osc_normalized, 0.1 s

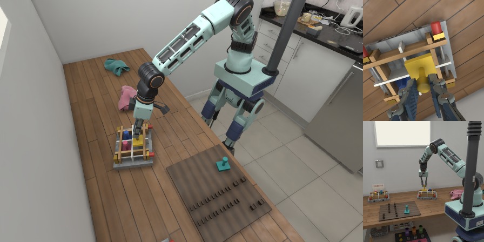R 686 43 155, 27 -16 -95, 51 86 0, 20. Camera 855 566 765, -42 -55 -72, -80 60 2

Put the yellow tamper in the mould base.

[0.004, -0.002, -0.023, 0.000, 0.000, 0.000, 1.00]
